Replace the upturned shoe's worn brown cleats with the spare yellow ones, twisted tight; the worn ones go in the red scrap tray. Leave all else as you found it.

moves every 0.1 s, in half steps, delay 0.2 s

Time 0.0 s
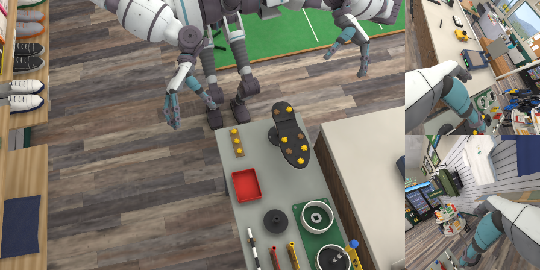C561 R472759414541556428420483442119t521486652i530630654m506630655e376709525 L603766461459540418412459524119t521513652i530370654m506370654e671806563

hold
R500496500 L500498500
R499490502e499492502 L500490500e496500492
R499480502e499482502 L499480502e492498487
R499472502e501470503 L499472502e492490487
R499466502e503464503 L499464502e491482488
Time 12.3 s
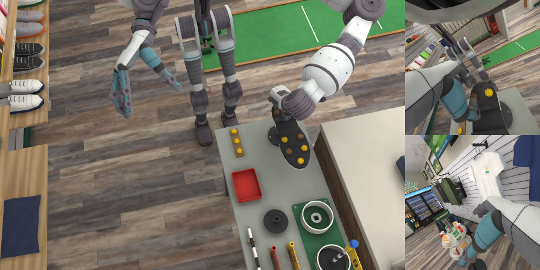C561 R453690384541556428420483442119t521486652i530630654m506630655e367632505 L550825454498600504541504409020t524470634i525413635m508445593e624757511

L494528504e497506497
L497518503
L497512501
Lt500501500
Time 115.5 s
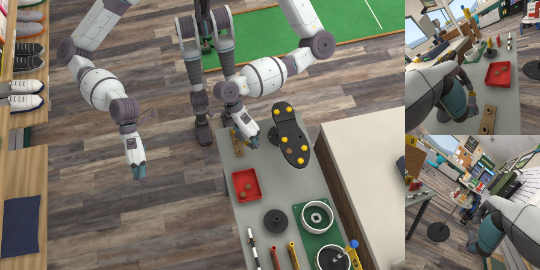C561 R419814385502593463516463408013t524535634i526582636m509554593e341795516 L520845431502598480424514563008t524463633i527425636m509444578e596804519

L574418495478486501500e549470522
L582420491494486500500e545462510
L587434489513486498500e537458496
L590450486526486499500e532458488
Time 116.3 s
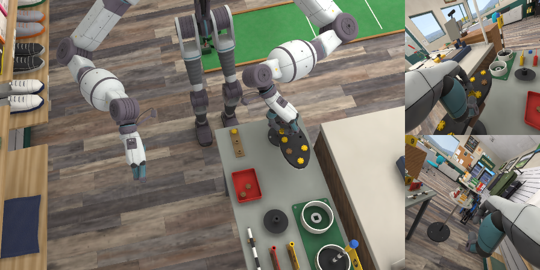C561 R419814385502593463516463408013t524535634i526582636m509554593e341795516 L555820427505599487414510549008t524463633i527425636m509444578e614790523

L556516492512496502500
L537522496
L520522499501498498500
L506516500
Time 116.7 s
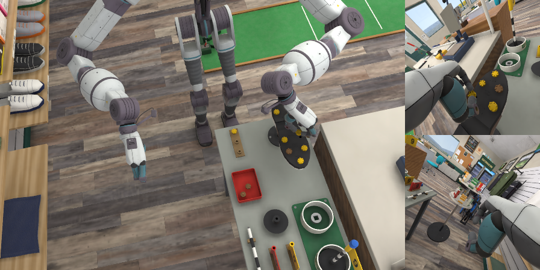C561 R419814385502593463516463408013t524535634i526582636m509554593e341795516 L568823426503600498412504547008t524463633i527425636m509444578e618787525

hold
hold
hold
L501508498
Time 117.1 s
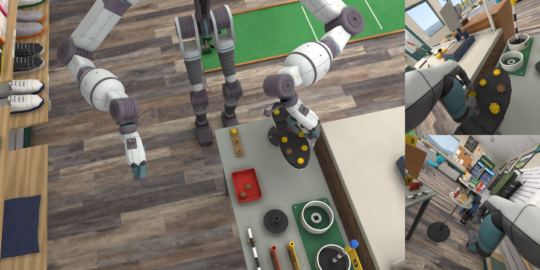C561 R419814385502593463516463408013t524535634i526582636m509554593e341795516 L569825426504600498412504547008t524463633i527425636m509444578e618787526

L501514498
L498516499
L498512499
L500512500
L500510500
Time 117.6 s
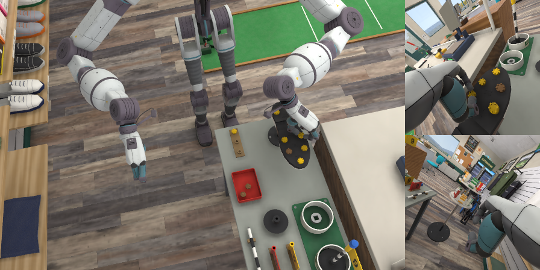C561 R419814385502593463516463408013t524535634i526582636m509554593e341795516 L569828426504600498412504547008t524463633i527425636m509444578e617789527

L500506500
L500504500500504500500t502491497i501508497
L500504500500522500500t502490496i501509496
L500504500500544500500e541470534
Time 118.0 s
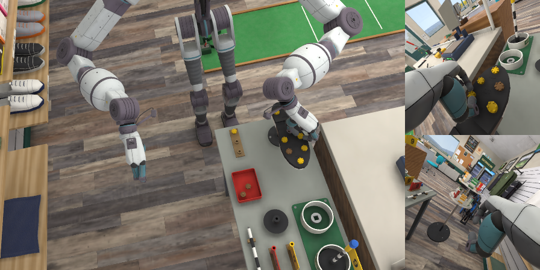C561 R419814385502593463516463408013t524535634i526582636m509554593e341795516 L569829426504600498412504547008t524463634i527425636m509444578e618789527

L500506500500568500500
L501504498500584500500
L500504500501592503500e565440568
L498504499501594503500
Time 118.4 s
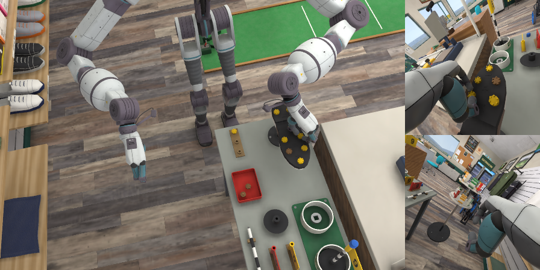C561 R419814385502593463516463408013t524535634i526582636m509554593e341795516 L569829426504600497436505577008t524463633i527425636m509444578e628781537

L498504499499590502500
L498504499499586504500
L498504499499580504500e529446519
L497504501499574502500
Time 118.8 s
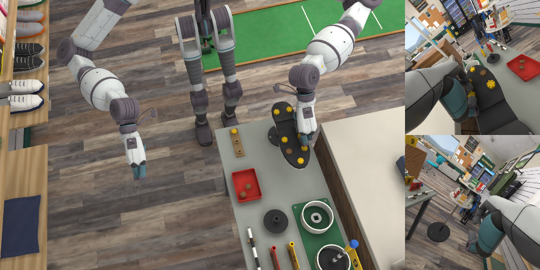C561 R419814385502593463516463408013t524535634i526582636m509554593e341795516 L569829425502600497498503600008t524463633i526425636m509444578e638769546

L497504501499570502500e518438485
L498504499501564503500e515432471
L500504500501560503500
L500504500501558503500
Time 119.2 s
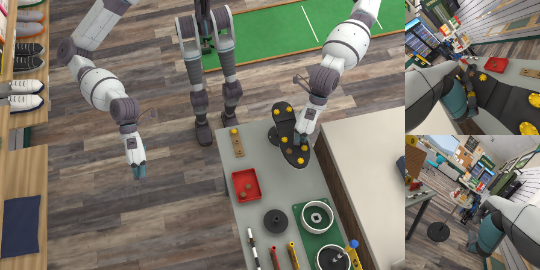C561 R419814385502593463516463408013t524535634i526582636m509554593e341795516 L568829425499600496550504586008t524463633i526425636m509444578e642755544

L498504499502562501500e487502466
L498504499502566501500
L498502499502572501500
L497502501500582500500
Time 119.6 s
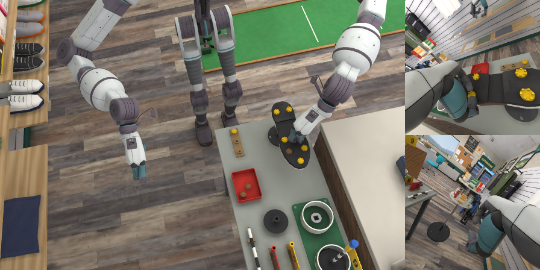C561 R419814385502593463516463408013t524535634i526582636m509554593e341795516 L568829425497600498583503556008t524463633i526425636m509444578e640755537

L497504501500590500500e456514420
L497504501503594499500
L497504501503594499500
L497502501503594499500e441496409
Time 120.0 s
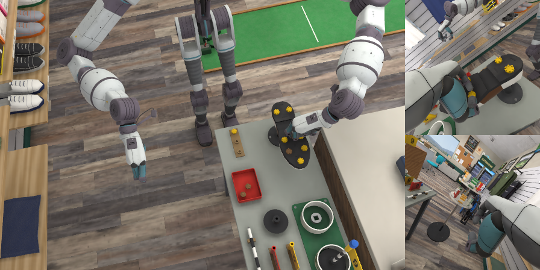C561 R419814385502593463516463408013t524535634i526582636m509554593e341795516 L568829426496600499600504497008t525463633i526425636m509444578e631758522

L499502502503590497500
L499502502501578496500
L499502502501560496500
L499500502503532497500
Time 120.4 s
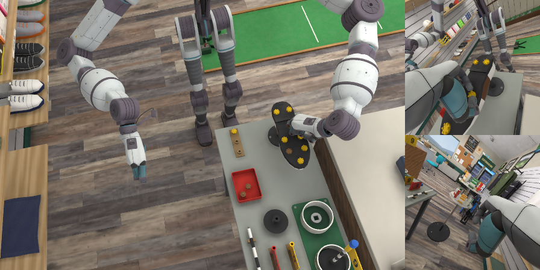C561 R419814385501593463516463408013t524535634i526582636m509554593e341795516 L568829426496600502576504435008t525463634i526425636m509444578e620758506

L499498502
L499496502
L499494502
hold
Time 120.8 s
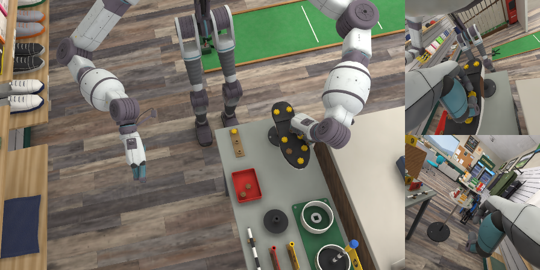C561 R419814385502593463516463408013t524535634i526582636m509554593e341795516 L568829426497600503562504421008t525463634i526425636m509444578e618757502

hold
Lt500493497i501506497
Lt500498499i500501499
Lt500501500i500499500
hold
Lt500502500i500498500
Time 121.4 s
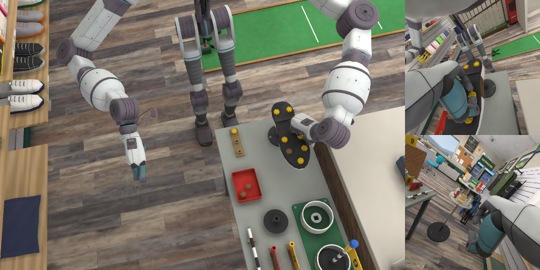C561 R419814384502593463516463408013t524535634i526582636m509554593e341795516 L568829426497600504562504421008t525463634i527426636m509444578e618757502

Lt500503500i500495500m500501504
Lt500505500i499493500m500501506
Lt499502500m500500507
Lt499500499i499498499m500500507
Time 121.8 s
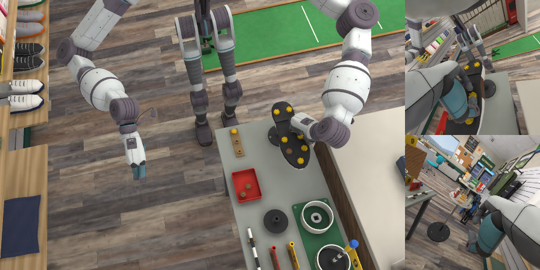C561 R419814385502593463516463408013t524535634i526582636m509554593e341795516 L568829426498600504562504421012t525466634i526422636m509445581e618757502

Lt499498499i500500499m499500507
L500500500500492500500m499501506e505494504
L501500498500470500500t500499500e519498519
L501500498500442500500
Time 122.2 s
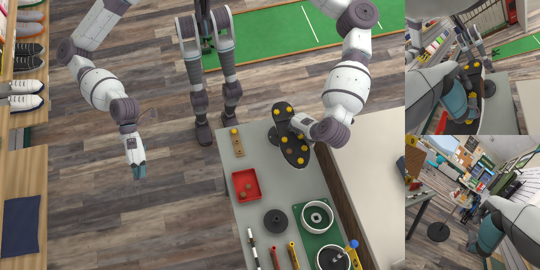C561 R419814385502593463516463408013t524535634i526582636m509554593e341795516 L568829427498600504562504422014t524466633i526418635m508445590e618757502

L502504501499414502500e553510572
L503498499497394501500
L504498499497388501500
L502500501497390503500e563494608
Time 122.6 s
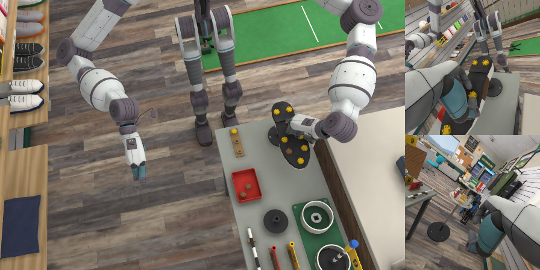C561 R419814384502593463516463408013t524535634i526582636m509554593e341795516 L568829426498600502592503461013t524466633i526418635m508446592e628758516

L500498500496404505500
L501496498496416505500e544468573
L500502500497424503500
L500498500495432502500
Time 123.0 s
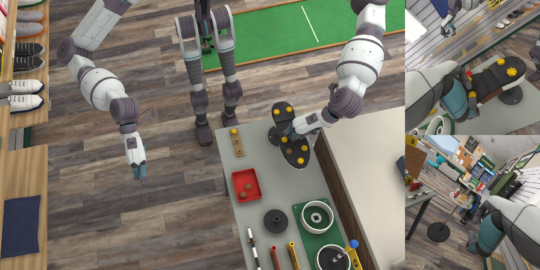C561 R419814385502593463516463409013t524535634i526582636m509554593e341795516 L568829426497600500594502535013t524466633i526418635m508446592e639754534

L499500502496440501500e517500542
L502498501497442501500
L500500500497442501500e505514527
L500498500498442499500
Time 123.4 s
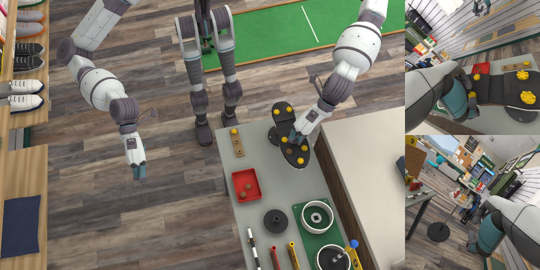C561 R419814385502593463516463408013t524535634i526582636m509554593e341795516 L568829425498600498565503576013t524466633i526418635m508446592e642752542

L499500502498442499500
L500500500498440499500
L500500500498434499500
L500500500498424499500
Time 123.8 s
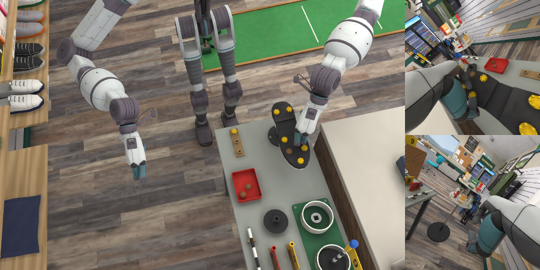C561 R419814385502593463516463408013t524535634i526582636m509554593e341795516 L569829426498600497527503596013t524466633i526418635m508446592e642757545

L500502500499416497500e470548466
L498502499499404497500
L499498497499396496500
L498504499501410496500e442556426
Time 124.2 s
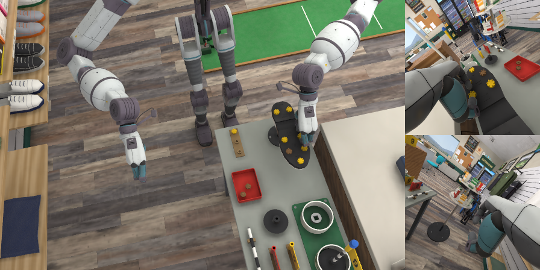C561 R419814385502593463516463408013t524535634i526582636m509554593e341795516 L569829426499600496470503595013t524466633i526418635m508446592e636767539

L498504499501432496500
L499504502501454496500
L499504502501472496500
L500502500501488496500
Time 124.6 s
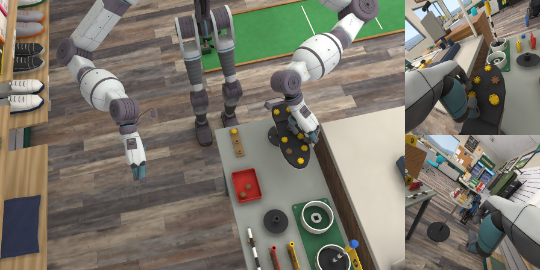C561 R419814384502593463516463408013t524535634i526582636m509554593e341795516 L569829426501600497421503562013t524466633i526418635m508446592e626777528

hold
L500500500
hold
Lt500499500i500501500
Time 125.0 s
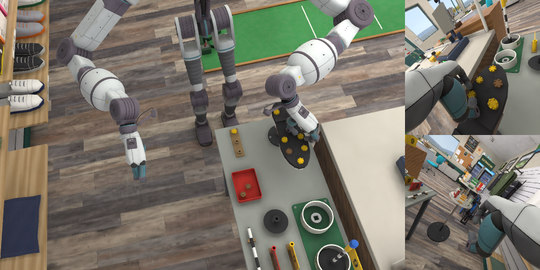C561 R419814385502593463516463408013t524535634i526582636m509554593e341795516 L569829426503600497416504555013t524466633i526418635m508446592e624778526

Lt500496500i501505500
Lt500496500
Lt500496500i501505500
Li500505500
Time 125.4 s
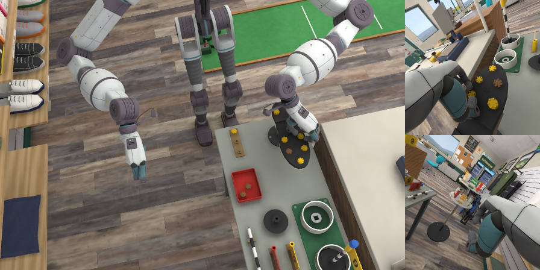C561 R419814385502593463516463408013t524535634i526582636m509554593e341795516 L569830426503600497416504555008t524463633i527422635m508446592e624778526

Lt500503500i500505500
Lt500499498i500504498
Lt502487494i503514492m500500497
Lt503476488i505522485m501500496
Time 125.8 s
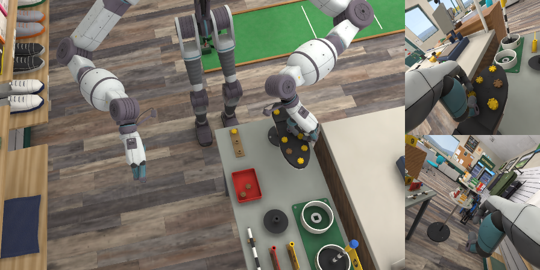C561 R419814385502593463516463408013t524535634i526582636m509554593e341795516 L569829426503600497416504555007t524463633i526425636m508446592e624778526

Lt504472485i506526482m501500496
L500500500500502500500t504470484i506528481m500500496
L500502500500520500500m500500496
L500502500501544498500m500500496e533472531
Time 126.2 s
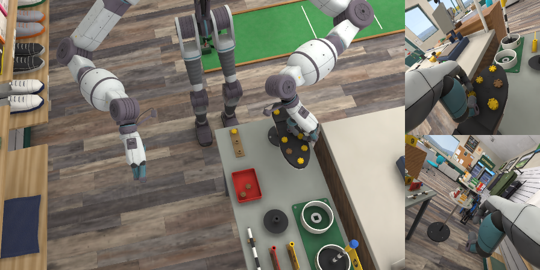C561 R419814385502593463516463408013t524535634i526582636m509554593e341795516 L569829426503600498417504555007t524462633i527425636m509446587e624778526

L500504500501570498500m500500496
L500504500500590500500e560444569
L500504500499600502500m500500496
L500504500499600502500
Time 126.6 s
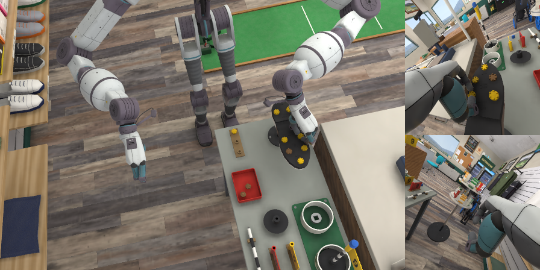C561 R419814385502593463516463408013t524535634i526582636m509554593e341795516 L569829426503600497452504587006t523462633i527425636m509446582e634769535

L500502500499590502500
L500504500499578502500m500499499e525452526
L500504500499570504500
L500502500499564504500
